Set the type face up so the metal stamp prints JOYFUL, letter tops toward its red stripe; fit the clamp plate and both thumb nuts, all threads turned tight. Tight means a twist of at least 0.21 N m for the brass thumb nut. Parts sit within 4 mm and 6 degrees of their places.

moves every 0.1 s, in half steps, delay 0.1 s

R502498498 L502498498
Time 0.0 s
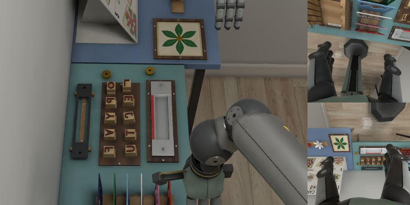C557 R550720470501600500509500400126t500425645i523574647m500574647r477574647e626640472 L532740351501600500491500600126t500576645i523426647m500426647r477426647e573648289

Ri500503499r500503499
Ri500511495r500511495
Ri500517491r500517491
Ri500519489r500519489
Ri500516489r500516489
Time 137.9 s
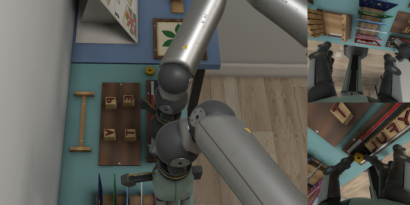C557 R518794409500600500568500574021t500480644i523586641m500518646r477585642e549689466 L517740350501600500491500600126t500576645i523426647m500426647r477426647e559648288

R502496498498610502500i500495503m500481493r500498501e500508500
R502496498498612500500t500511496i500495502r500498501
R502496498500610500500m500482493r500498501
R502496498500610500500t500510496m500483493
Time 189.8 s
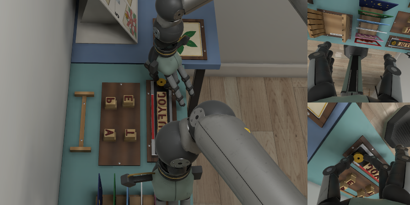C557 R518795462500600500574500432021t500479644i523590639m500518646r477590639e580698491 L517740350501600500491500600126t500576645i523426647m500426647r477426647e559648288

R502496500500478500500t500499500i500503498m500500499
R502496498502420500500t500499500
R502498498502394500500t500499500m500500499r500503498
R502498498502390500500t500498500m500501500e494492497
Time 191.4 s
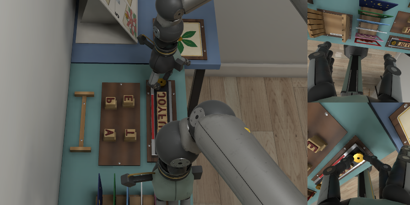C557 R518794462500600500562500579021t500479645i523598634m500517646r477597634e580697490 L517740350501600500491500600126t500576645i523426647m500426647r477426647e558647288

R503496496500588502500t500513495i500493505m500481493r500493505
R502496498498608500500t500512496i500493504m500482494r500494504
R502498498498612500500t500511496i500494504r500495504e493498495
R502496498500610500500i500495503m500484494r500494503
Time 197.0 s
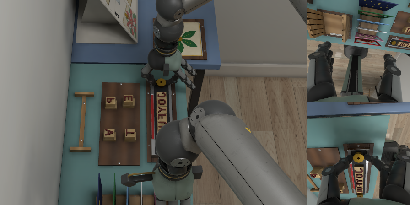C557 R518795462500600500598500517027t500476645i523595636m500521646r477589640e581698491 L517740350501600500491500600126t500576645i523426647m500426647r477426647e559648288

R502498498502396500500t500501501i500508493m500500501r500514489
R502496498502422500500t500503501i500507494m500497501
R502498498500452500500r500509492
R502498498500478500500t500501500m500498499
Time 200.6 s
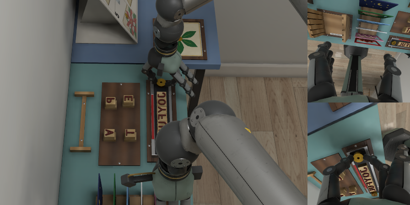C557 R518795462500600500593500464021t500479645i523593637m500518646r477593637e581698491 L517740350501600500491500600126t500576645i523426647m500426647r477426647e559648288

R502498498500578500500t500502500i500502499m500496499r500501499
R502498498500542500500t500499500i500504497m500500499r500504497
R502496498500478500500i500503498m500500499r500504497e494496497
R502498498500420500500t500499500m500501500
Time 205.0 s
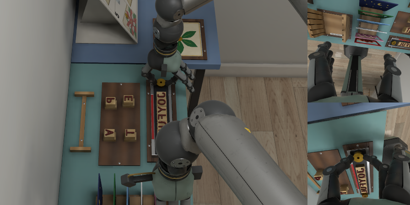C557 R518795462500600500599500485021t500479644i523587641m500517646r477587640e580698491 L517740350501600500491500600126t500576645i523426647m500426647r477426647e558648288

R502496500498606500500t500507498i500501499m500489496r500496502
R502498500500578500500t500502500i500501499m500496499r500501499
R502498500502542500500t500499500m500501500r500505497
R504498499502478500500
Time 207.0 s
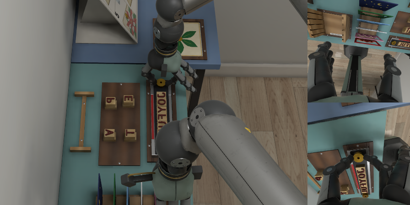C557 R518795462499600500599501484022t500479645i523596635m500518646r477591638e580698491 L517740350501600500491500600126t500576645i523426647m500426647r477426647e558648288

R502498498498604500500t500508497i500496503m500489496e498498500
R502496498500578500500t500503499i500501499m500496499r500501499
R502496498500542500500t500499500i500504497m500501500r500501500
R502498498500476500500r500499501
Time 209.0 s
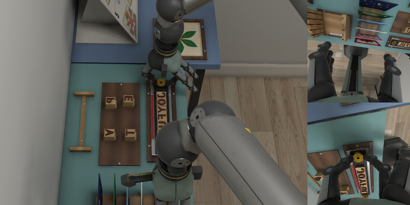C557 R518795462500600500599500485022t500478645i523597634m500518646r477595635e580698491 L517740350501600500491500600126t500576645i523426647m500426647r477426647e559648288

R502498500500608500500t500508497i500496503m500489496r500496503
R502496500500580500500t500502499i500500499m500496498r500501499
R502496498500540500500t500499500i500504497m500500499r500504497
R502496498500478500500t500499500
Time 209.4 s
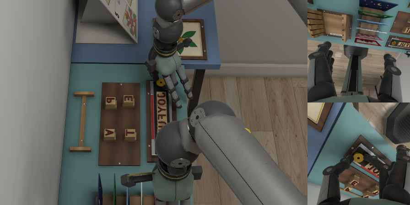C557 R517795462500600500568500427023t500478645i523593637m500519646r477591638e580699490 L517740350501600500491500600126t500576645i523426647m500426647r477426647e559648288

R504498499502420500500t500499500m500500499e498492500
R504498499502396500500t500498500m500501500
R500496498500388500500t500497500m500502500
R500498498500388500500
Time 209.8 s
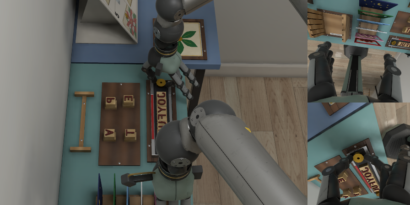C557 R518795462500600500597500476027t500476645i523597634m500520646r477594637e580698491 L517740350501600500491500600126t500576645i523426647m500426647r477426647e559648288

R502498498502392500500
R504498499502390500500i500503498m500502501r500505496e493492495
R502498498502394500500t500501500i500506495m500500501r500509492
R500496498502420500500t500505500m500497501r500508493
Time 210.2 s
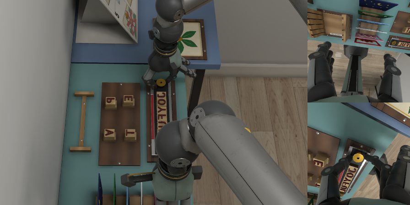C557 R518795462500600500584500555030t500474645i523599632m500522646r477596635e580697490 L517740350501600500491500600126t500576645i523426647m500426647r477426647e559648288

R502498498500450500500m500496500
R502498498500476500500i500501499
Rm500495498
Rt500506498i500497502m500489496r500500499
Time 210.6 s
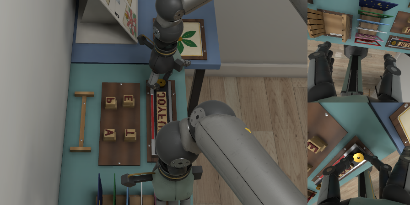C557 R517795462500600500561500579024t500478645i523602629m500520647r477600632e580697490 L517740350501600500491500600126t500576645i523426647m500426647r477426647e559648288

Rt500510496i500494505m500483494r500496503
R502496498500508500500i500494505m500485494r500494505
R502496498500546500500t500510497i500494505m500485495r500495504
R502496498500586502500i500494505r500497502
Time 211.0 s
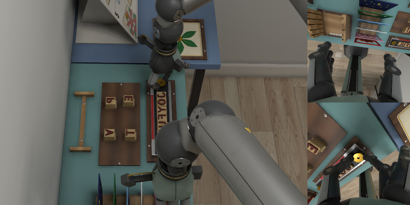C557 R518795462500600500567500574021t500479644i523597634m500518646r477593637e580697490 L517740350501600500491500600126t500576645i523426647m500426647r477426647e559648288

R502496498500604502500i500493505r500497502
R502496498498612500500i500493505e494498497
R502498498498610500500r500497502
R500496498500612502500t500509497i500496502m500487495
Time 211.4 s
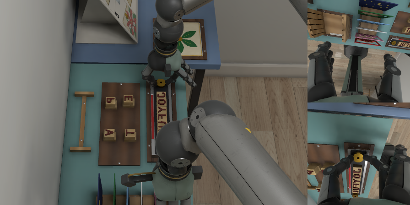C557 R518795462500600500600500505021t500479645i523589640m500517646r477590639e580698490 L517740350501600500491500600126t500576645i523426647m500426647r477426647e559648288

R502496498500612502500i500498501
R502498498498604500500t500506498m500490497
R502498500498578500500t500502499i500502499m500497499r500501500e494498497
R502496498500540500500t500499500m500501500
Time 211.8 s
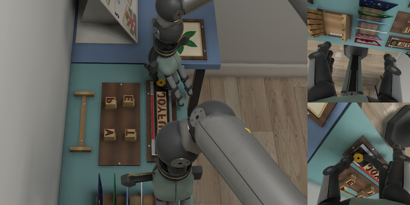C557 R517795462500600500574500433021t500479645i523587641m500518646r477588641e580699491 L517740350501600500491500600126t500576645i523426647m500426647r477426647e559648288

R502496498500478500500
R502498498502420500500t500499500
R502498498502396500500t500499500m500501500
R502498498502390500500t500497500m500502500e496490497
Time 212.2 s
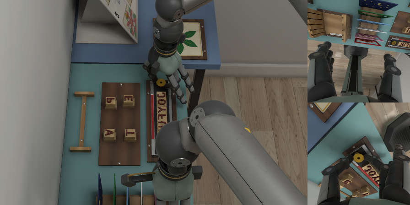C557 R518795462500600500590500457025t500477645i523588640m500520647r477587642e580699491 L517740350501600500491500600126t500576645i523426647m500426647r477426647e558648288

R502498498502390500500t500497500
R502498498502392500500m500502500
R502498498500390498500t500499500i500506496m500502500r500504497
R502498498500396498500t500502500i500514489m500498500r500516487
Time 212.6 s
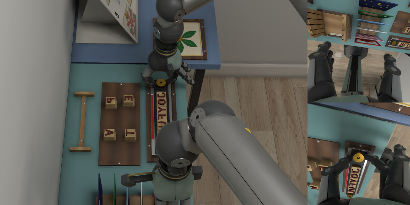C557 R518795462500600500593500537030t500474645i523589640m500521646r477587642e580697490 L517740350501600500491500600126t500576645i523426647m500426647r477426647e559648288

R502498498502418500500t500505500m500496500
R502496498502454502500
R502496498500510502500t500501500m500499500
R502498498500558500500t500503499i500502498m500493498r500505496e496496499
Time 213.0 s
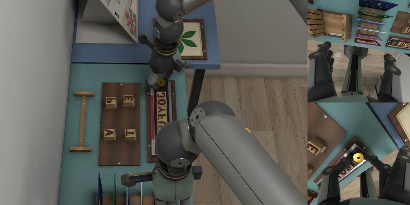C557 R517795462499600500566500575024t500478645i523599632m500520647r477597634e580698490 L517740350501600500491500600126t500576645i523426647m500426647r477426647e559648288

R502498498500576500500t500507497i500499501m500487495r500501499
R500498498498580500500t500510496i500495504m500484494r500497503
R500498498498580500500i500494505r500493505
R502496498500576500500t500508498i500496503m500488496r500496503
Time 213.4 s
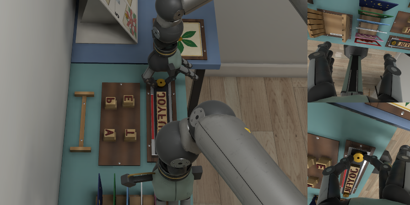C557 R518795462500600500596500529022t500479644i523596635m500518646r477597634e580698490 L517740350501600500491500600126t500576645i523426647m500426647r477426647e558648288

R502496498500562502500t500502500i500501499m500496499r500501499
R502496498500538502500t500499500i500504497m500501500r500505497
R502498498500490500500t500499500e494492497
R502498498500444500500t500499500
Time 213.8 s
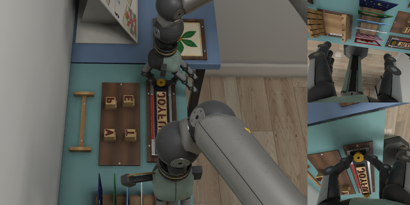C557 R518795462500600500600500493025t500477645i523597634m500520647r477598633e581699491 L517740350501600500491500600126t500576645i523426647m500426647r477426647e558648288

R500496498502424500500t500499500m500501500
R502498498502420500500t500498500m500502500
R502498498502420500500t500499500
R502498498500424500500
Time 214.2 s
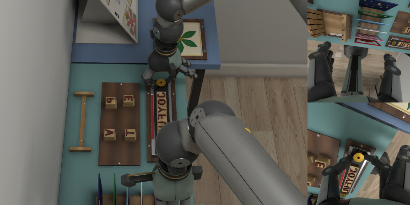C557 R517795462500600500588500548028t500476645i523598633m500521646r477597634e580698490 L517740350501600500491500600126t500576645i523426647m500426647r477426647e558648288

R502498498500440500500
R502498498502458500500i500501499m500501500r500502498
R502498498502478500500i500503498r500504497
hold
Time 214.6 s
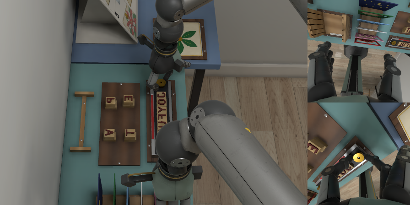C557 R517795462500600500562500579029t500476645i523598633m500522646r477597634e580698490 L517740350501600500491500600126t500576645i523426647m500426647r477426647e558648288

Ri500503497m500501500
Rr500504497
hold
hold
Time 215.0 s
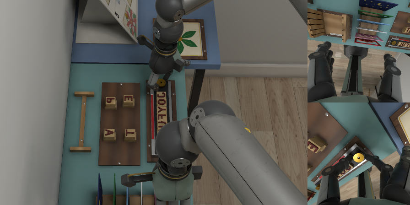C557 R517795462500600500561500579029t500476645i523601631m500523646r477600631e580698490 L517740350501600500491500600126t500576645i523426647m500426647r477426647e558648288

Rt500501500i500502499m500499500r500502498
Rt500505500m500495500
hold
Rt500505500m500495500
Rt500501500m500499500
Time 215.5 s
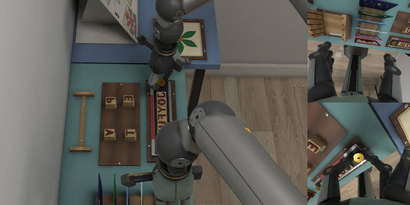C557 R517795462500600500561500579024t500479645i523603629m500520647r477602629e580698490 L517740350501600500491500600126t500576645i523426647m500426647r477426647e558648288

Rt500509497i500497503m500485495r500497502
Rt500518492i500494505m500472487r500494505
Rt500524489i500494505m500465481r500494505
R502498498500504500500t500521490i500494505m500469483r500494505
R502496498500528500500t500523490i500494505m500467483r500494505e494494497
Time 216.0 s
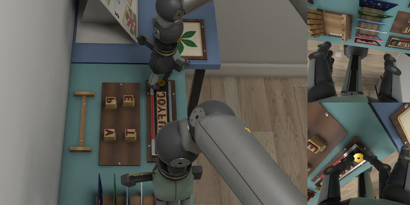C557 R517795462500600500561500579020t500480644i523598633m500518646r477598633e580698490 L517740350501600500491500600126t500576645i523426647m500426647r477426647e558648288

R502496498500556500500i500494505m500466482r500493505
R502496498500568500500t500524489i500494504m500465481r500493504
R502496500498570502500r500493504
R502496500498568502500i500497502r500493504
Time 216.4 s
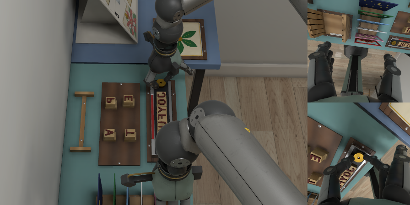C557 R517795462500600501584500554020t500480644i523591639m500518646r477590639e580697490 L517740350501600500491500600126t500576645i523426647m500426647r477426647e558648288

R502496498500566500500i500496503r500493504
R500496498500550500500r500493504
R500496500500536500500i500499501
R502498498500498500500i500502499r500497501
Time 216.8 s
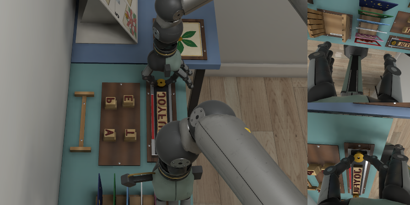C557 R517795462500600500599500512020t500480644i523587641m500518646r477582643e580698490 L517740350501600500491500600126t500576645i523426647m500426647r477426647e559648288

hold
hold
Rr500499500
hold
Rt500522491m500468484
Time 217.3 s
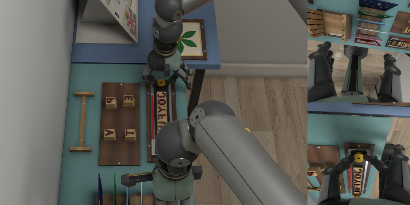C557 R518795462500600500599500513022t500479644i523589640m500519646r477578645e580698490 L517740350501600500491500600126t500576645i523426647m500426647r477426647e558648288

Rt500510496m500484494
Rt500499500m500499500r500501500
Rm500501500
hold
Rt500500499
R502498498t500499500m500501500
Rt500496500m500504500
Rt500495500m500505500
Rt500496500
Rt500501500
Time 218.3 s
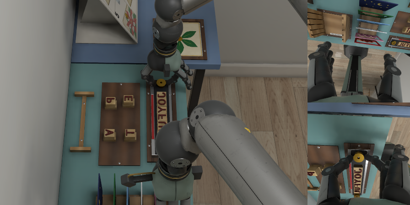C557 R518795462500600500599500513030t500475644i523589640m500523646r477579645e580698490 L517740350501600500491500600126t500576645i523426647m500426647r477426647e558648288

R502482498t500498500i500506496m500504500r500510495
R502460498t500494500i500509493m500507500r500515491
R504440499t500491500i500510492m500508500r500518488
R502428498r500513491
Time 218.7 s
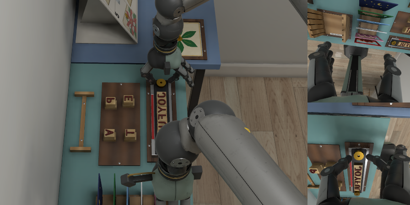C557 R518791462500600500599500513037t500473645i523593637m500527646r477586641e581698491 L517740350501600500491500600126t500576645i523426647m500426647r477426647e558648288

R502426498i500506495m500503500r500509494e499466496
R502430498r500506496e499448494
R502432498e502440492
R504438499i500501499e502444490
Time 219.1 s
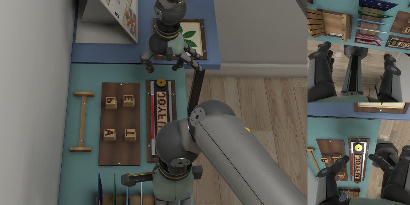C557 R517776462500600500599500513049t500466644i523601630m500533646r477601631e583691491 L517740350501600500491500600126t500576645i523426647m500426647r477426647e558647288

R504438499r500502498e502444488
R504454499e502458490
hold
R502496498
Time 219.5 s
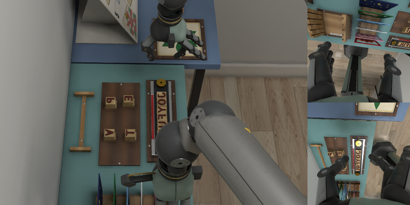C557 R518764462500600500599500513050t500466644i523602630m500533646r477601631e584681489 L517740350501600500491500600126t500576645i523426647m500426647r477426647e558648288

hold
hold
hold
hold
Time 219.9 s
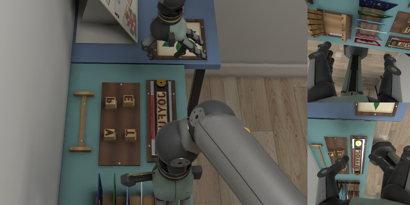C557 R518764462500600500599500513050t500466644i523602629m500533646r477601631e584680489 L517740350501600500491500600126t500576645i523426647m500426647r477426647e558648288

R502498498
hold
hold
hold
